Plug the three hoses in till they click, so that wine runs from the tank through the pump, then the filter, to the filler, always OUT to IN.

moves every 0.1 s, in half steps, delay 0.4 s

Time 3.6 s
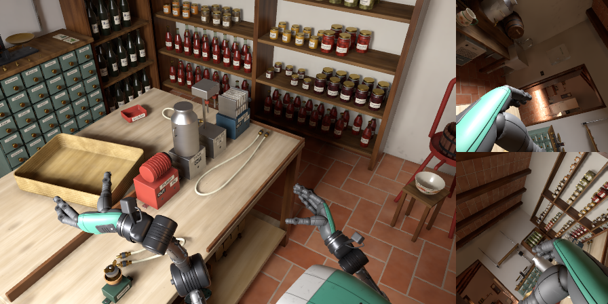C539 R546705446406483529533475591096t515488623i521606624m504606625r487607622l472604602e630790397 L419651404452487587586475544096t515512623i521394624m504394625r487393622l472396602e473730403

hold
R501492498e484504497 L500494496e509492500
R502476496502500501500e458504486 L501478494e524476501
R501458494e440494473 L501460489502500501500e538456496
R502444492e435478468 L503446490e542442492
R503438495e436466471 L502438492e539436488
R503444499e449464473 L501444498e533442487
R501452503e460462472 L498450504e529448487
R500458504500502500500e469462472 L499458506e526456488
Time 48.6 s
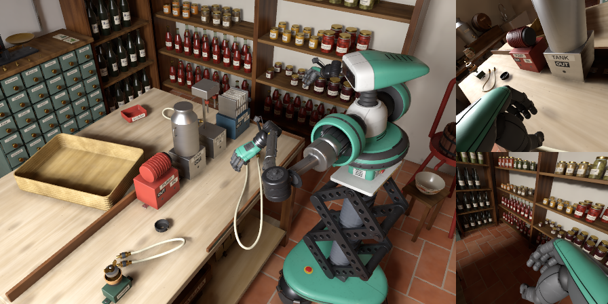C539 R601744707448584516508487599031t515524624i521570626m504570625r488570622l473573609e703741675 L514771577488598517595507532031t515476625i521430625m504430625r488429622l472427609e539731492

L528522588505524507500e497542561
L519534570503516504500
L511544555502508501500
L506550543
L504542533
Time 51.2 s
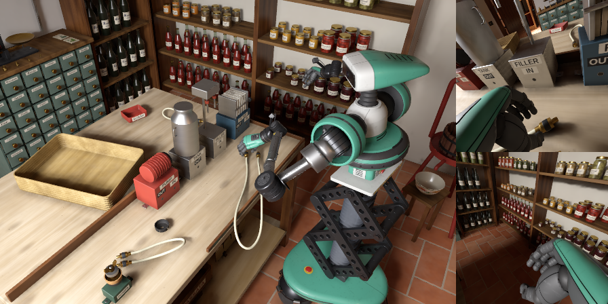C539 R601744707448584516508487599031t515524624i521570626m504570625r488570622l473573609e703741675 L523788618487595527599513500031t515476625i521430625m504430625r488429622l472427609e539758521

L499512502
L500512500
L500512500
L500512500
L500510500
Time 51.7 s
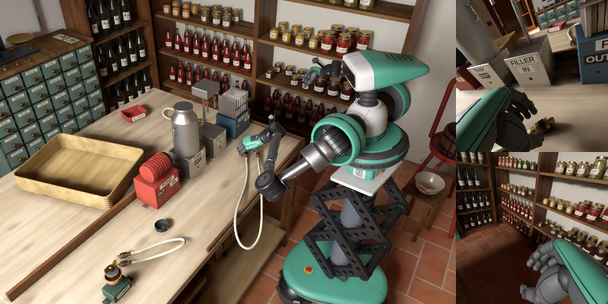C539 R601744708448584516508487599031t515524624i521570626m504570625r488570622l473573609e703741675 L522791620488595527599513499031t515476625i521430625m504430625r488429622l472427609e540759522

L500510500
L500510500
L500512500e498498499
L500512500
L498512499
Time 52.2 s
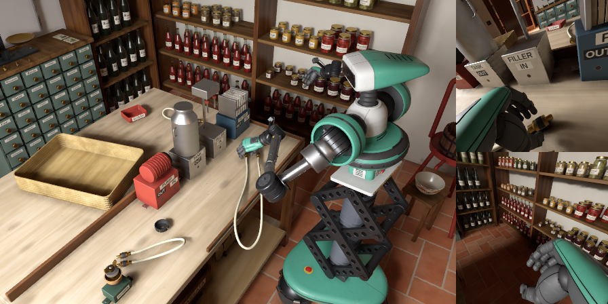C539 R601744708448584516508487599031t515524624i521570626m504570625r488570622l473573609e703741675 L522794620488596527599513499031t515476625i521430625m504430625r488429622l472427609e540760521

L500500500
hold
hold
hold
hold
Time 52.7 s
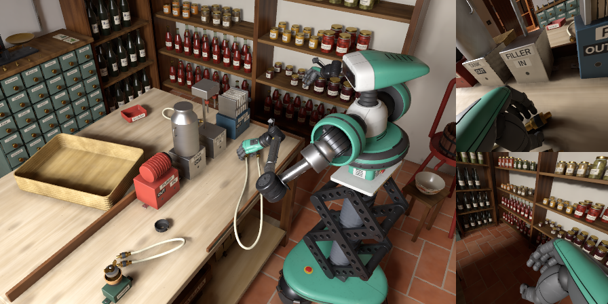C539 R601744707448584516508487599031t515524624i521570626m504570625r488570622l473573609e703741675 L522796620488595527599513499031t515476624i521430625m504430625r488429622l472427609e540760521

hold
L500506500t499500500
L500510500499500502500t499497500i500502500m500502500r500503500l500503500
Lt500495500i500505500m500505500r500505500l500505500
Lr500505500l500505500
Lt500495500i500505500m500505500r500505500l500505500
L496510498t500495500i500505500m500505500r500505500l500505500
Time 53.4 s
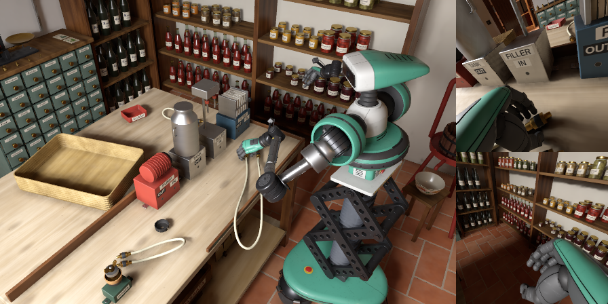C539 R601744707448584516508487599031t515524624i521570626m504570625r488570622l473573609e703741675 L522796620488595527599513499030t515476624i521430625m504430625r488429622l472427609e540760521

Lt499495500i500505500m500505500r500505500l500506500
Lt499495500i500501500m500505500r500505500l500506500
Lt499500500m500505500r500505500l500506500
Lt499498499i500502499m499500500r500505500
Lt500488497i499507498m500502499r500504500l501503500
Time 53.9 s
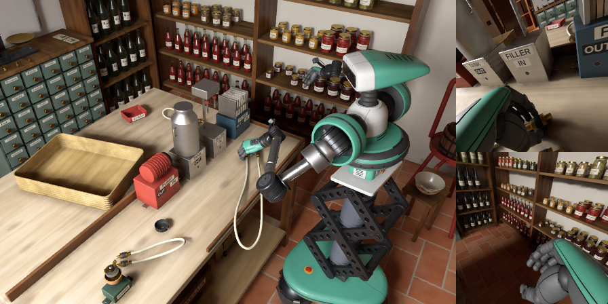C539 R601744707448584516508487599031t515524624i521570626m504570625r488570622l473573609e703741675 L522796620487595527599513499019t516471625i521437626m504438625r488437622l472435609e541760521

Lt501479494i499511497m500504498
Lt501473490i499514495m501506497
L500508500r500504499
L500496500l500501500
L500480500
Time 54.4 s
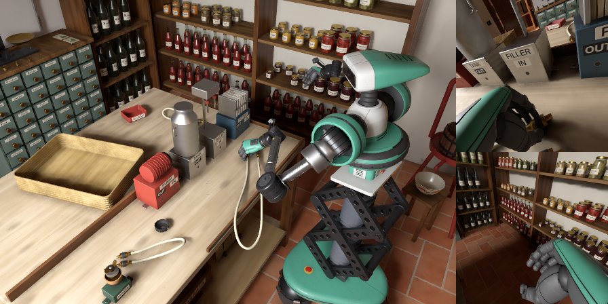C539 R601744707448584516508487599031t515524624i521570626m504570625r488570622l473573609e703741675 L522796620487595527599513499016t516471625i521438625m504441625r488443622l472442609e540760521

L500464500t501475491
L500454500t500482494i500511497m500504498
L500456500
L501464498t500479493i500513496m500505498
L500480500t501477492i499514496m500506498
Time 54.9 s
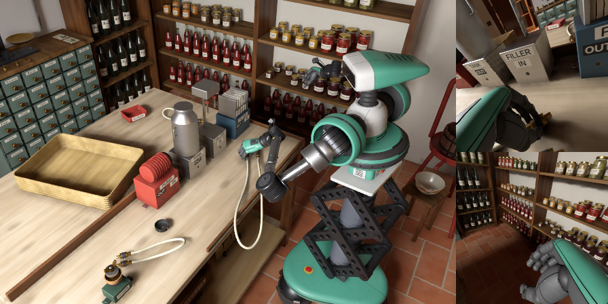C539 R601744708448584516508487599031t515524624i521570626m504570625r488570622l473573609e703741675 L522794620487596526599514499013t517468624i521438625m504441625r487443622l473444609e540759522

L500490500t501474491i499516495r501505498
Lm501507497
Lt501474490l500501500
Li499517494
hold
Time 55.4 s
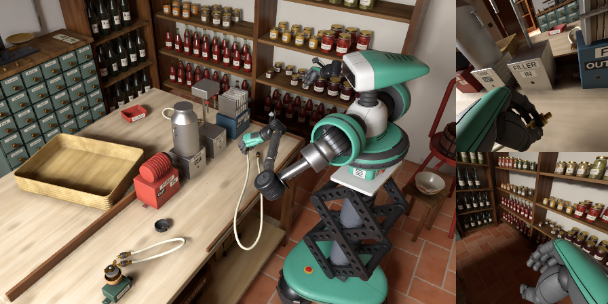C539 R601744708448584516508487599031t515524624i521570626m504570625r488570622l473573609e703741675 L522786619487595527599514499014t517468624i521438626m504441625r487443622l473444609e539758523

L492496489501494498500
L477490473504484497500
L461482452505474494500e494482468
L448476434506468492500e492474458
L441472424507464490500e493472452
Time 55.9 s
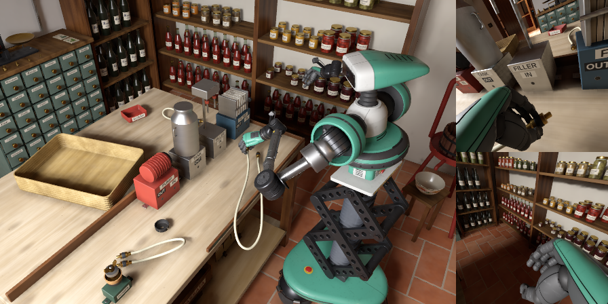C539 R601744708448584516508487599031t515524624i521570626m504570625r488570622l473573609e703741675 L522786620487595527599514499013t517468625i520438626m504441625r488444622l473445609e539758523

L441474422509462491500e497474452
L439474421508462493500t500477492i500515495m500507497r500504498e499470453
L438480418505464494500t500481494i500513496m500506498r500503499e500466451
L439484416503466495500e502464450
L441490415502468496500l500501500e505462449
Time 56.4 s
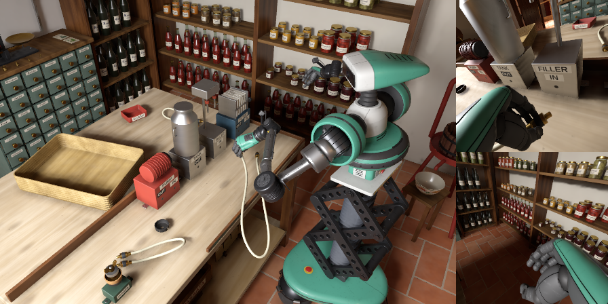C539 R601744708448584516508487599031t515524624i521570626m504570625r488570622l473573609e703742675 L512782608486595529597508521013t517468625i520438626m504441625r488444622l473445609e538754515

L443490416500470500500e505458449
L444496414500474500500
L444498414500476500500
L444498414498476499500t500479493i500514496r500503499
L445500413499476497500
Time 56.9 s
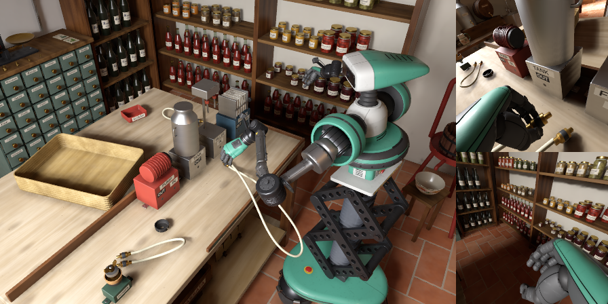C539 R601744708448584516508487599031t515524624i521570626m504570625r488570622l473573609e703741675 L497777587483594529587501550014t517469625i520438626m504442626r487444622l473445609e538745502

L443502412503480495500t499477492i500516495m501507497r500502499
L441506411505484489500t499474491i499518494r501502499
L443510412505486485500t499473490m500508497
L445514413507488481500i499519493
L443516412511492478500i500520493l500501500
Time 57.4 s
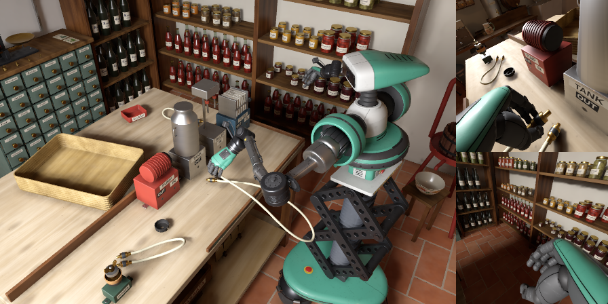C539 R601744708448584516508487599031t515524624i521570626m504570625r488570622l473573609e703741675 L482777566478594525574500567013t519468625i521437627m504442626r487447621l473446609e540732490

L442516409513494478500
L442516409514494476500
L441520415513494478500
L438526427512496479500
L440532446507498486500
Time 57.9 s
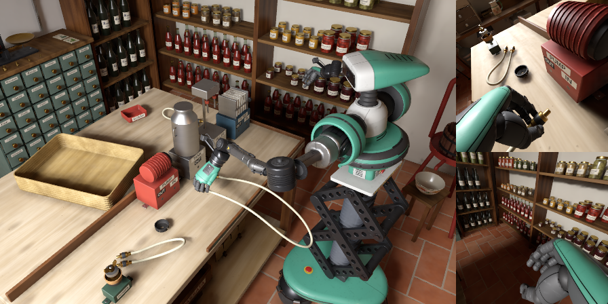C539 R601744708448584516508487599031t515524624i521570626m504570625r488570622l473573609e703741675 L468780544488595529564486575012t520467625i521437627m503443626r488448620l473446609e542708484

L445534466504498493500
L460528487
L479514498
hold
hold
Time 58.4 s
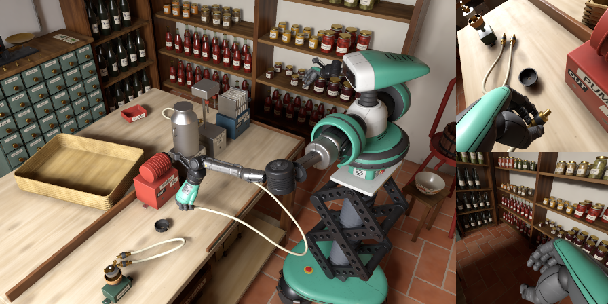C539 R601744707448584516508487599031t515524624i521570626m504570625r488570622l473573609e703741675 L454786525503592539557466575012t520467625i522437627m503443626r488449620l472447609e541717485

hold
hold
hold
hold
hold
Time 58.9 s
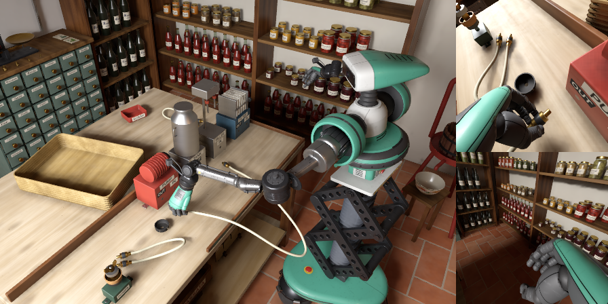C539 R601744708448584516508487599031t515524624i521570626m504570625r488570622l473573609e703741675 L449789524503592539556466575012t520467625i522437627m503443626r488449620l472447609e540729489

hold
hold
hold
hold
hold
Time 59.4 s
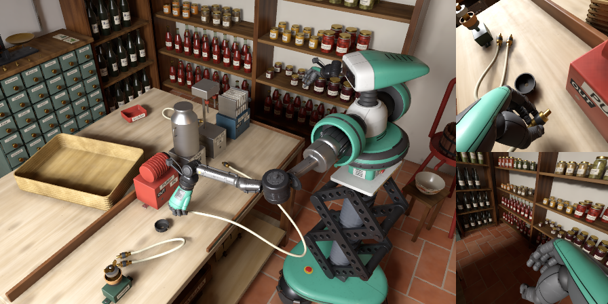C539 R601744708448584516508487599031t515524624i521570626m504570625r488570622l473573609e703741675 L449789524503592539556466575012t520467625i522437627m503443626r488449620l472447609e540729489

hold
L497500501500502500500
L493500505493508501500
L487498509487514505500
L480498514480518508500
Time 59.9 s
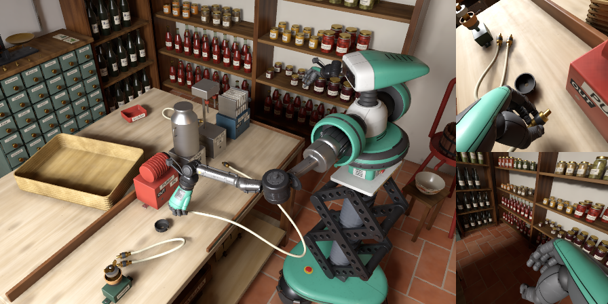C539 R601744708448584516508487599031t515524624i521570626m504570625r488570622l473573609e703741675 L449789524503592539556466575012t520467625i522437627m503443626r488449620l472447609e540729489

L476498517478520509500
L478498518479520507500
L482498514484516505500
L490498506491510505500
hold
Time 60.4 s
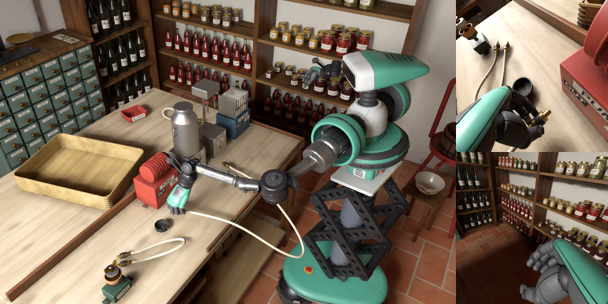C539 R601744707448584516508487599031t515524624i521570626m504570625r488570622l473573609e703741675 L446789525504595532563473573012t520467625i522437627m503443626r488449620l472447609e539732492

hold
hold
hold
hold
hold
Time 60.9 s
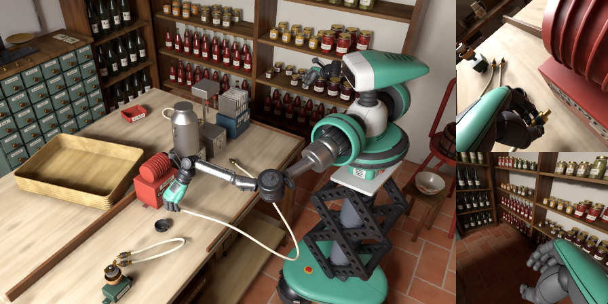C539 R601744708448584516508487599031t515524624i521570626m504570625r488570622l473573609e703741675 L443789527502598520571484568012t520467625i522437627m503443626r488449620l472447609e537735496

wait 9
L491500505
L483502512501502498500
L478502518
L478502518
L486500511499502502500
hold
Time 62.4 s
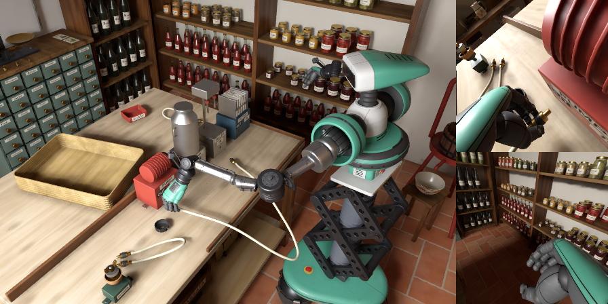C539 R601744707448584516508487599031t515524624i521570626m504570625r488570622l473573609e703741675 L442789528502598520571484568012t520467625i522437627m503443626r488449620l472447609e537735497

hold
hold
hold
hold
hold
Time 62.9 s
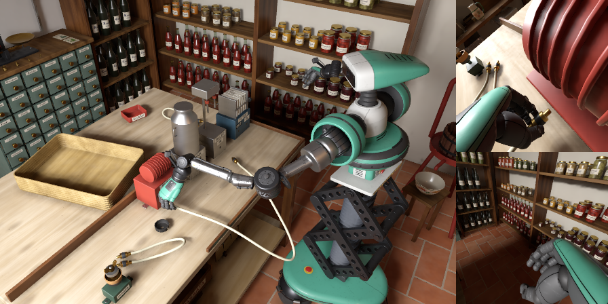C539 R601744708448584516508487599031t515524624i521570626m504570625r488570622l473573609e703741675 L438790530503598520572484568012t520467625i522437627m503443626r488449620l472447609e534738503

hold
hold
L496498503
L496498504
L495498506
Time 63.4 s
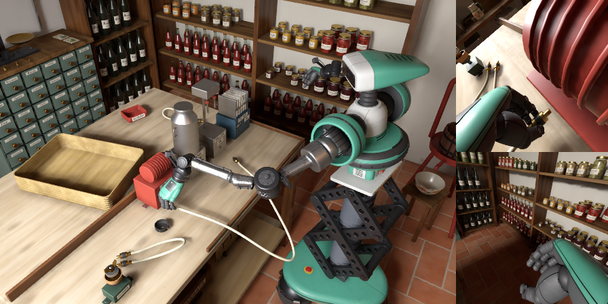C539 R601744708448584516508487599031t515524624i521570626m504570625r488570622l473573609e703741675 L438790530503598520572484568012t520467625i522437627m503443626r488449620l472447609e534738503

L494498504
L494498504
L494498504
L493500505
L491500505
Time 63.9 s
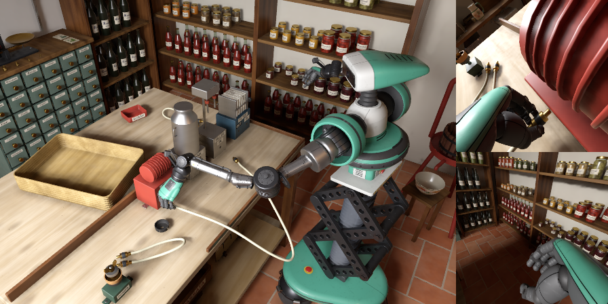C539 R601744708448584516508487599031t515524624i521570626m504570625r488570622l473573609e703741675 L438789531503598520572484567012t520467625i522437627m503443626r488449620l472447609e534738504

L491500505
L493498505
hold
L496500504
L496500504t499472489i498520493m501508496l500501500
